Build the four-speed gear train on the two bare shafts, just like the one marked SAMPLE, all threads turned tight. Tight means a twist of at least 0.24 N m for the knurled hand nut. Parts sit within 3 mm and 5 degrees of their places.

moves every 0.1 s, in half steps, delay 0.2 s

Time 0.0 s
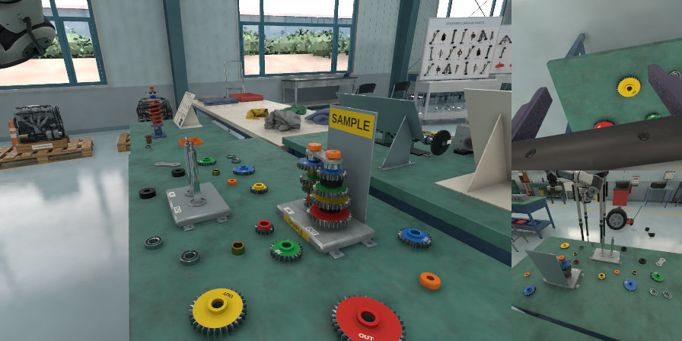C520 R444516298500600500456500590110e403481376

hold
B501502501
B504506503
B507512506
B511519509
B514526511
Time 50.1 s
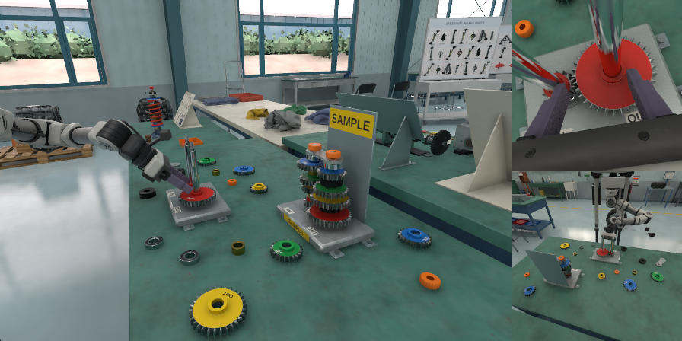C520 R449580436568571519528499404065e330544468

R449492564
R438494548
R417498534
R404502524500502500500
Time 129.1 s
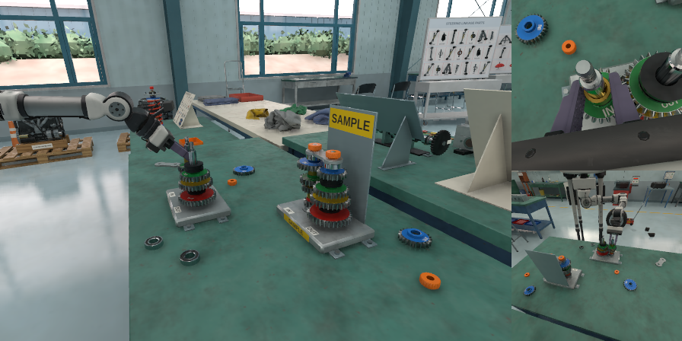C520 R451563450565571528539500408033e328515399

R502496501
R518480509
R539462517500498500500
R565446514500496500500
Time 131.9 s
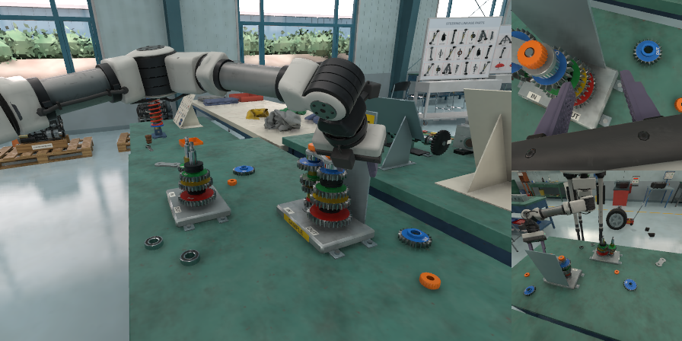C520 R554551381539571559583501444052e451501397

R606554525501528498500
R596566529501530498500
R586576528499528497500
R570590524499522497500
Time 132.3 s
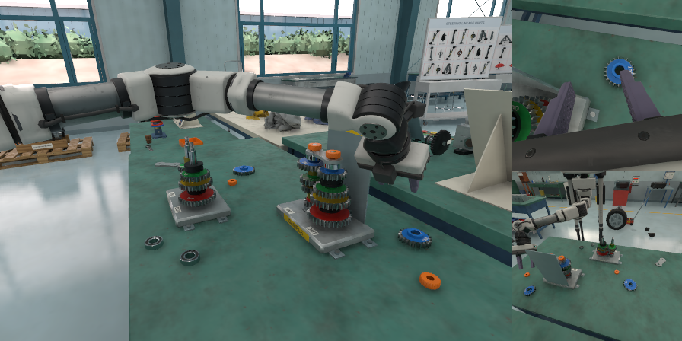C520 R576561384548571552573501432052e462509387

R552598520501516496500
R530590511501512496500
R514570509
R504538506
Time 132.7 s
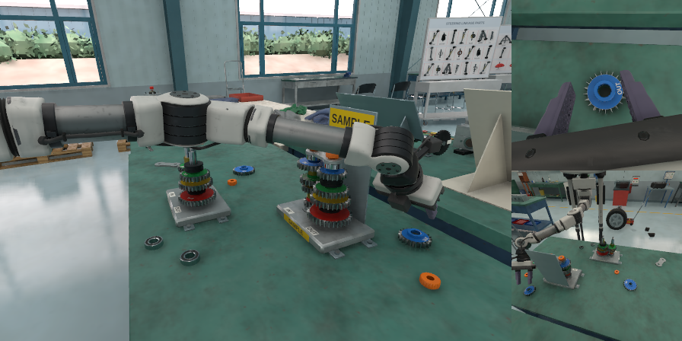C520 R589579388555571545563500422052e468521378

hold
R499500502500500500500
hold
R500502500
R504516501
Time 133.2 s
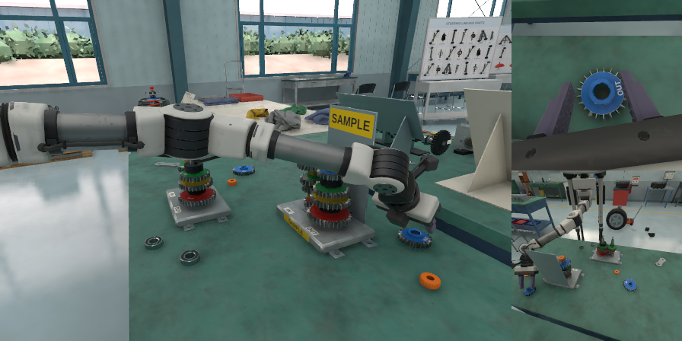C520 R589586388556571544561500421052e468527376

R506530502
R504526501
hold
hold
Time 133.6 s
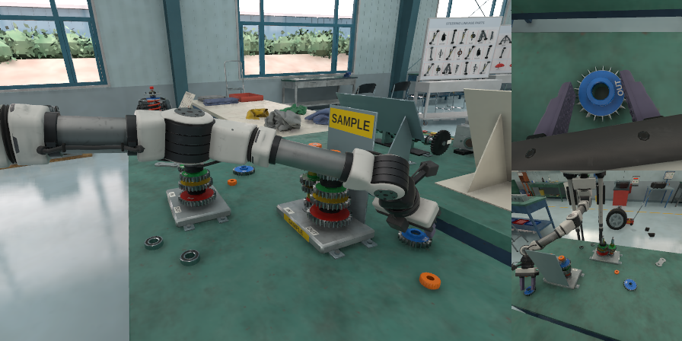C520 R590590389556571544562500421052e469529374

R500498500500500500460
R500500500500500500460
R501500498500500500460
hold
R500500500500500500461
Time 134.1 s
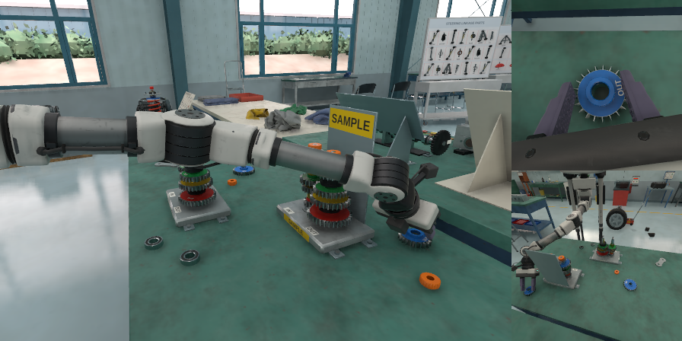C520 R590590389556571544561500421052e469529374

hold
R500496500
R494474498
R487446495500502500500
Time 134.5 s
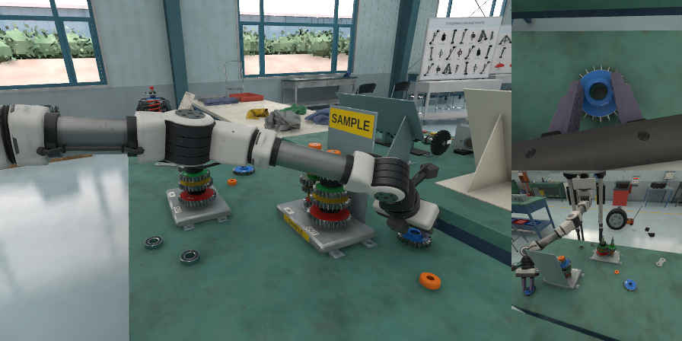C520 R590590388556571544561500421033e469529374

R471418487
R454406481500502500500
R440404473500502500500
R432410470500504500500e454436562
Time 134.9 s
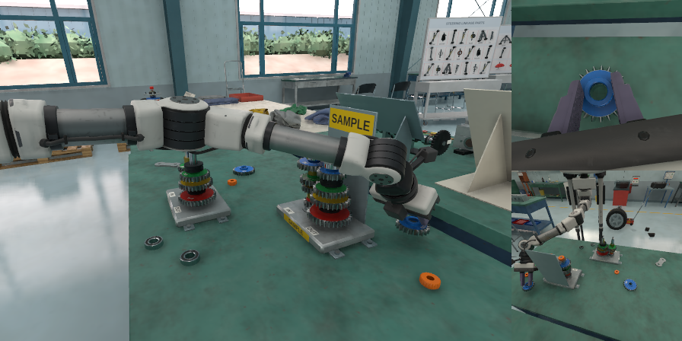C520 R586579386556571543561500421033e467524380

R426418468500504500500e452436555
R422420469500504500500
R415426475
R411428482500502500500
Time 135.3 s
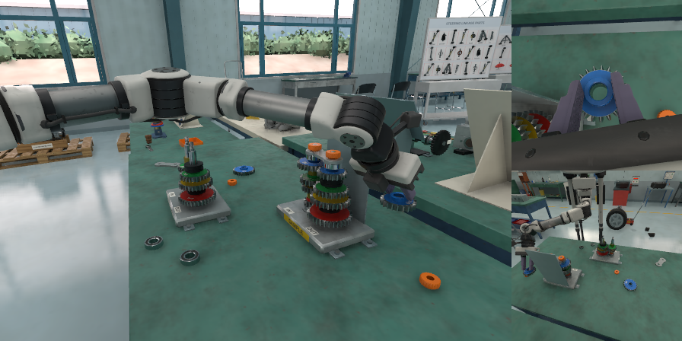C520 R574563381557571542559500419033e457511392

R406436495502504501500
R402442506
R401450521500502500500
R400458529500502500500
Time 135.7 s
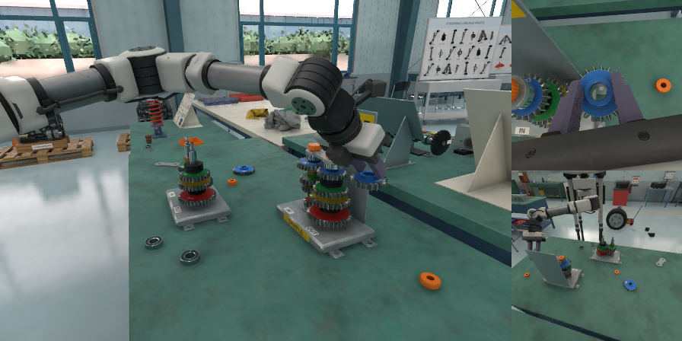C520 R554548378558570541557500418033e445501402

R401468542500502500500
R403474549500502500500
R404480556500502500500e388484537
R403484560500502500500e382486531
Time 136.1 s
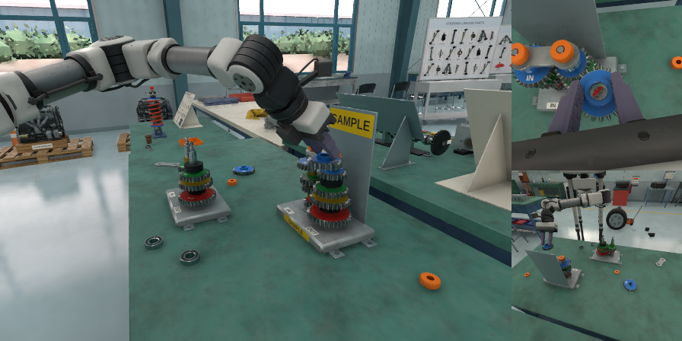C520 R534541384559571539555500417033e427495412

R405486561500502500500
R407486561500504500500
R407490561500506500500
R406490563500506500500
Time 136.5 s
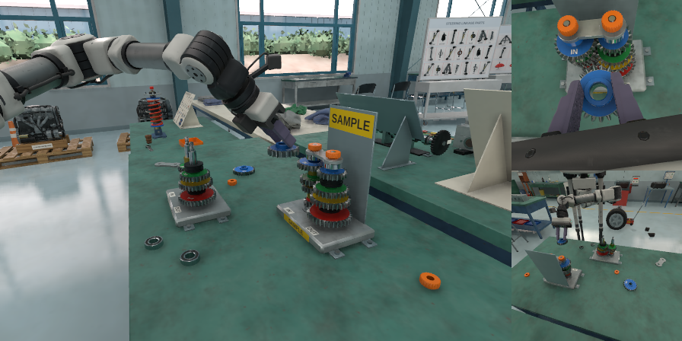C520 R514538396559571538554500416033e403492419

R405492561501506498500e367514491
R407494561501506498500e368514481
R407496559500508500500
R407496561500508500500
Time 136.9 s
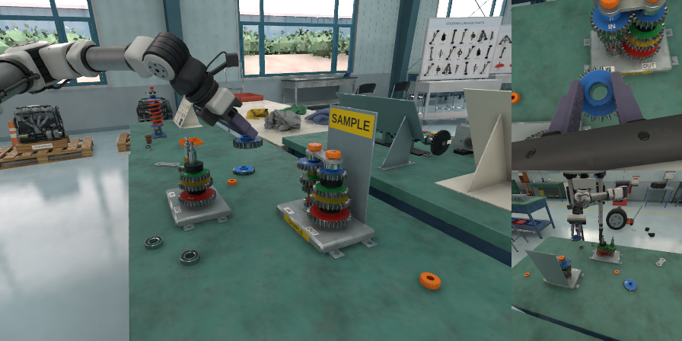C520 R495537409561571536550500413033e377495420

R409496562500508500500
R409498562500510500500
R409502560503510499500
R413504557503508499500
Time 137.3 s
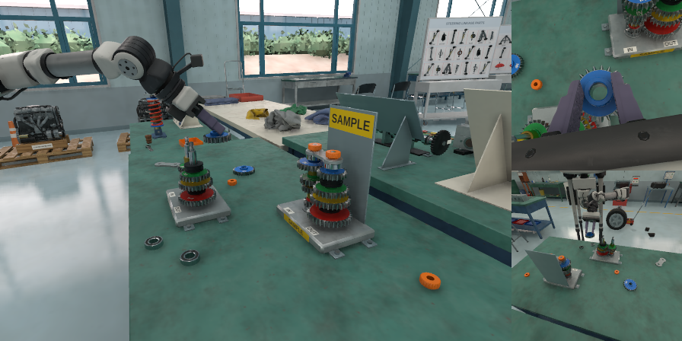C520 R476536421563571531545500411033e351500413

R429508546500506500500e435528457
R451510533500506500500e456520469
R477508517e480510484
hold
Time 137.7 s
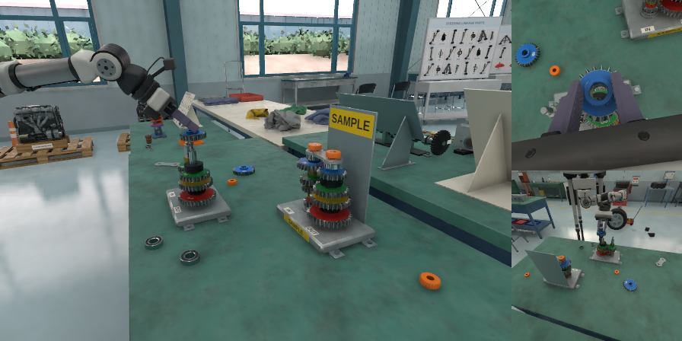C520 R459538432565571528540500408033e333507403

hold
hold
R502516501
R504534501
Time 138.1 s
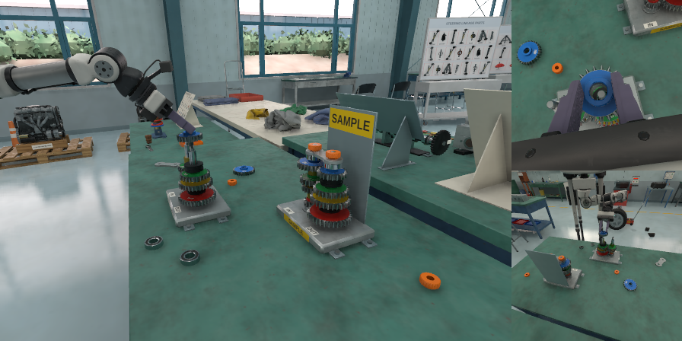C520 R458539433565571527539500408033e330509401

R504542501
R502538501
R499536497
R499540497
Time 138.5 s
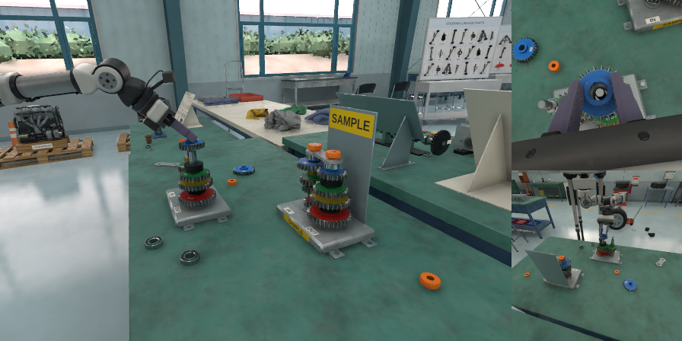C520 R458545434565571527538500408033e331512401

R500542500
R500538500
R500524500
hold
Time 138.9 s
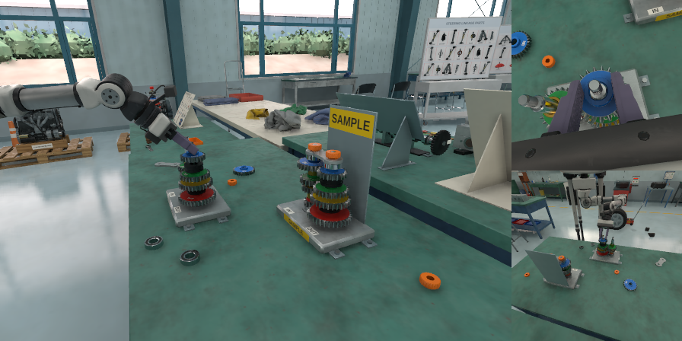C520 R458554434565571527538500408033e330516401

hold
R500506500500500500519
hold
hold
hold
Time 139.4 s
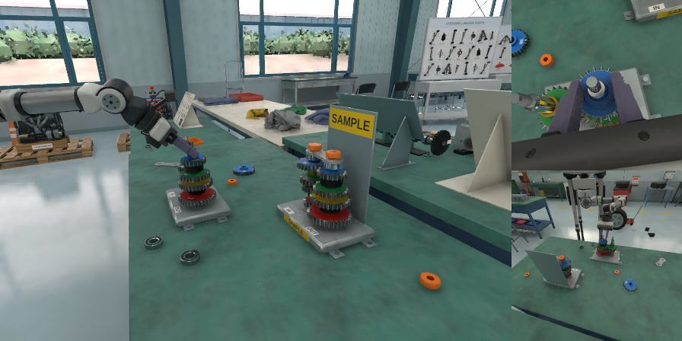C520 R458556434566570528538500408033e330518401

hold
hold
R503498503
R518488520
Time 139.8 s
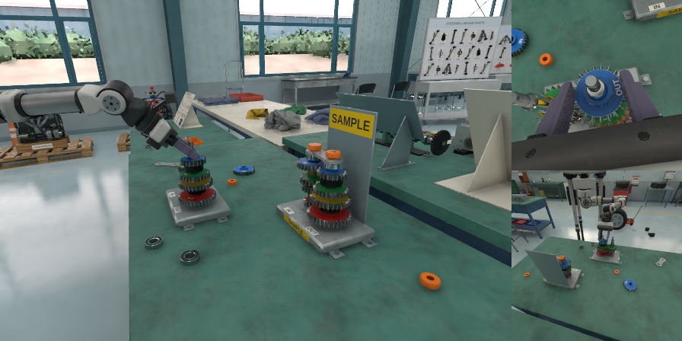C520 R458556434566570528538500408052e330519401

R535478537499498502500
R552470560499496502500
R559468577500494500500
R557476594499492497500
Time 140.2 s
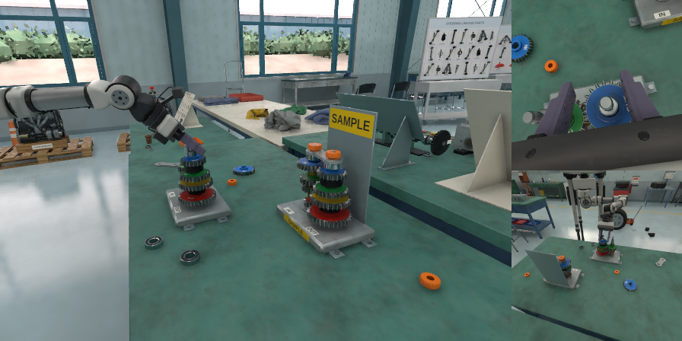C520 R463553439565571528539500408052e334517404

R547490603501488498500
R541508607500482500500
R537526608500478500500
R534544604500478500500
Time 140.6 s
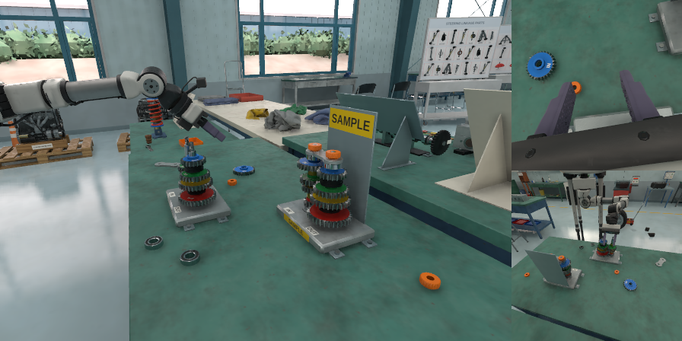C520 R474550458563571532545500411052e348515413

R529554600501480498500
R526562597501484498500
R523568594502488501500
R522572591502492501500
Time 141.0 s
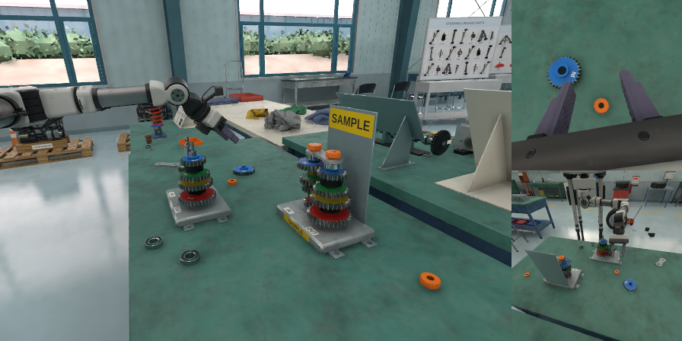C520 R481558479558571540557499418052e361518419

R522572589
R521576587
R519576582500498500500
R512568564
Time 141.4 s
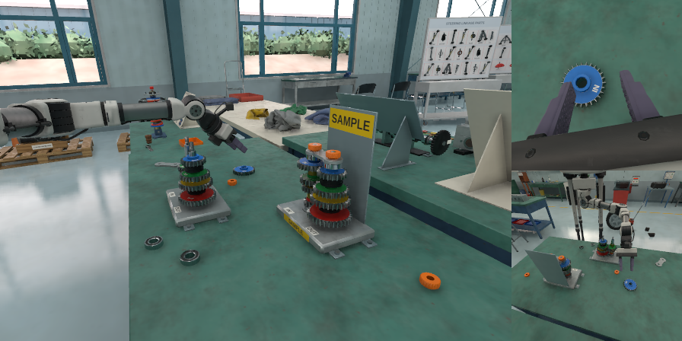C520 R485571495556571543560500420052e375526422

R509554544
R502532522503498499500
hold
hold
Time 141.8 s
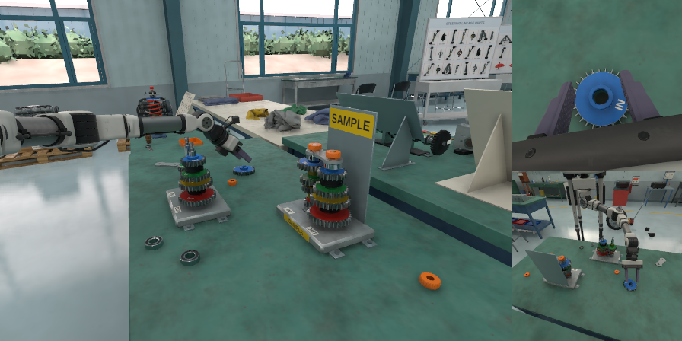C520 R488585509556571543561500421052e389533422

R500500500
R500502500
R499512497
R498524495
R498528495
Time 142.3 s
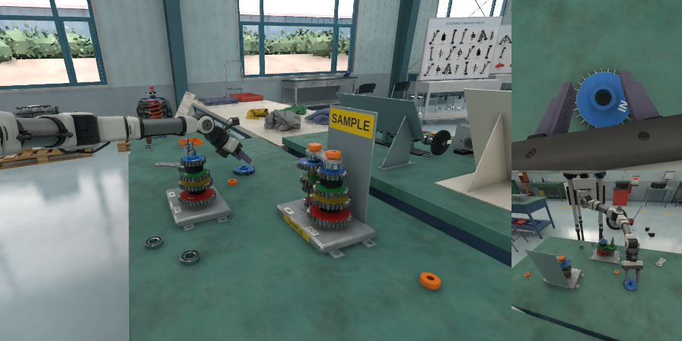C520 R488585509556570544561500421052e389534422

R499524497
R498516499
hold
hold
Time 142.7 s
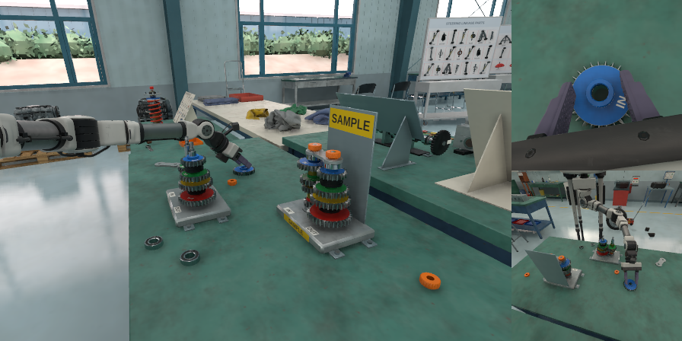C520 R488590508556571544561500421052e389537421

hold
R500500500500500500460
R500500500500500500460
R500500500500500500460
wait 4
R500500500500500500460
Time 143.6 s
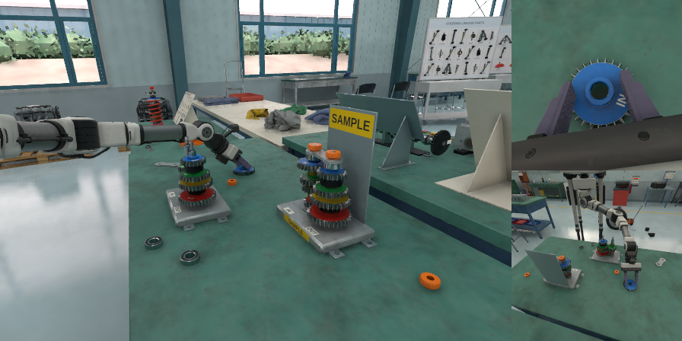C520 R487591508556570544561500421052e389537421

R500500500500500500466
hold
R500496500
R496474494
R490444488
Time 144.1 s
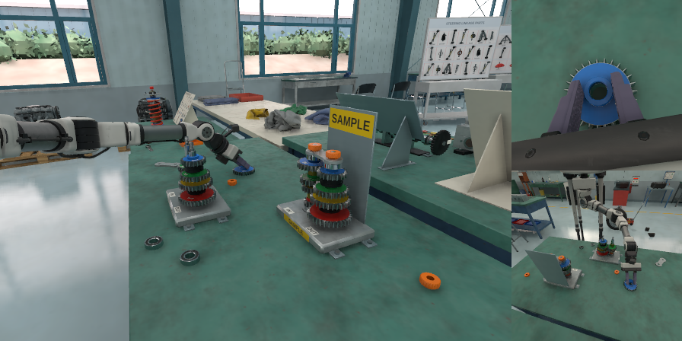C520 R488591508556571544561500421033e389537421

R478414473
R465402455500502500500
R456406441
R452412435500504500500
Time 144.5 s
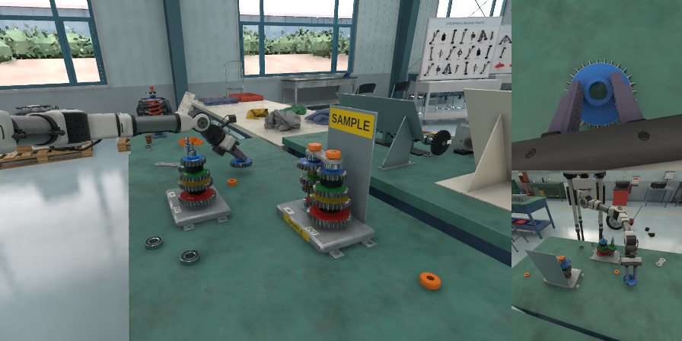C520 R485580504556571544561500421033e383532422

R450416432
R453414431501504498500
R453414431501504498500
R453416431500504500500
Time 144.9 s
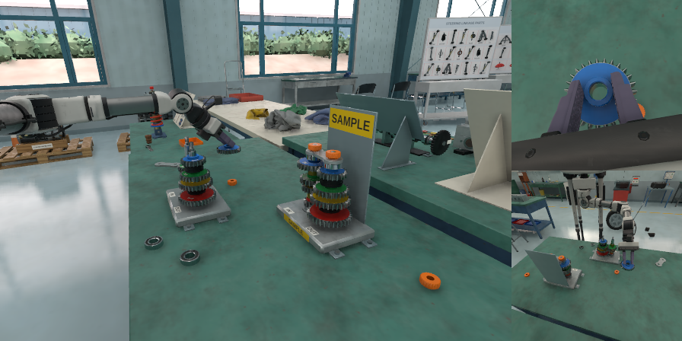C520 R475563491556571542560500420033e366523420

R453416431500506500500e438452473
R454416428e439454469
R452424422501508498500e435464463
R450438415501512498500e434474459
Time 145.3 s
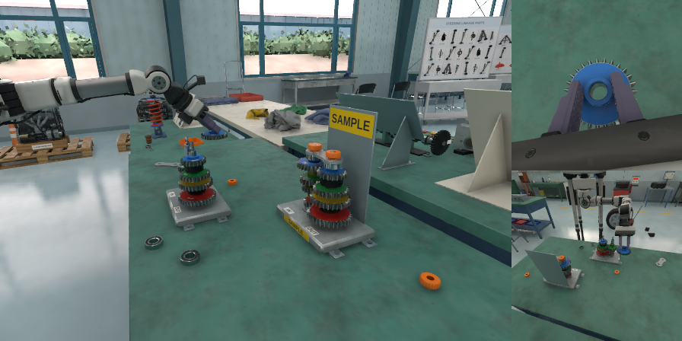C520 R467549479557571541558500419033e351514415

R449460408501516498500
R452482405500516500500
R461500421500514500500
R473510445500512500500
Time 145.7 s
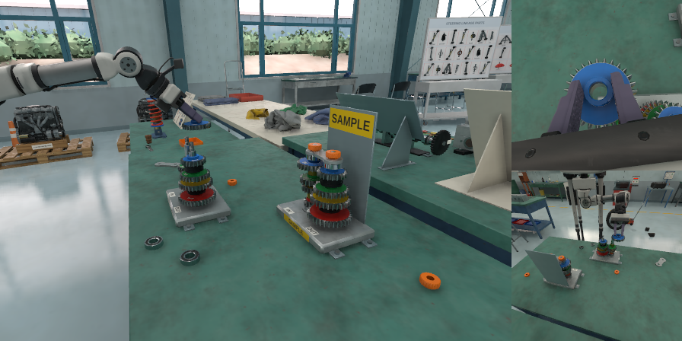C520 R455537460561571536551500414033e338508406

R487510472
hold
hold
hold
